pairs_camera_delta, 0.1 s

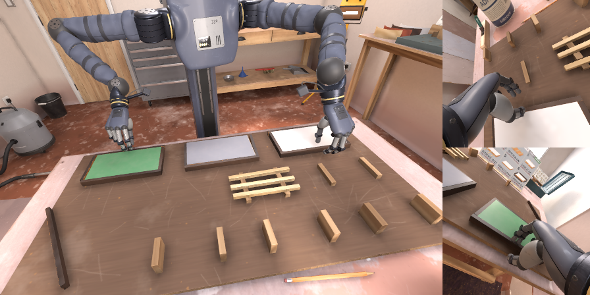R -342 -11 753, 9 89 44, 11 43 -89, 32, tips 15 24 124, 24 70 125, 6 72 125, -10 40 66, -21 39 60. L 329 -9 646, -2 65 76, -39 -71 59, 31, tips 15 -24 124, 24 -70 126, 6 -70 125, -10 -40 66, -22 -39 60. Base. Camera 482, -6 -78 -63

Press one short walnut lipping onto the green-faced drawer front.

R: position x=+0 y=+0 z=+4 rotation rx=+0.8 ry=-0.1 rz=+0.1 grip=-1 thumb thumb_x=+0 thumb_y=+0 thumb_z=+0 index index_x=+0 index_y=+0 index_z=+0 middle middle_x=+0 middle_y=-2 middle_z=+0 ring ring_x=+0 ring_y=+0 ring_z=+0 little little_x=-1 little_y=+0 little_z=+0 | L: position x=+0 y=+0 z=+0 grip=-1 thumb thumb_x=+0 thumb_y=-1 thumb_z=+0 index index_x=+0 index_y=+0 index_z=+0 middle middle_x=-1 middle_y=+0 middle_z=+0 ring ring_x=+0 ring_y=+0 ring_z=+0 little little_x=+0 little_y=+0 little_z=-1 | base forward=+0 left=+0 turn_left=+0.0
